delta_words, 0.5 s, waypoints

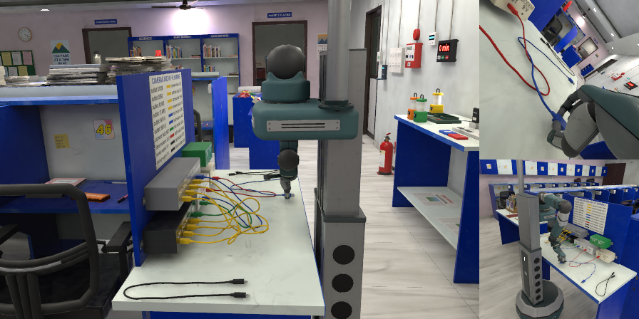R 175 532 1489, 11 98 14, 5 -15 99, 3, tips 18 33 107, 19 58 108, 6 45 63. Base. Camera 546, -1 24 97, 100 3 0

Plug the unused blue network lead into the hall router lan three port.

R down 14 near 1 tipaway 0 close 3t501516491i503484490m500500500 B500500500
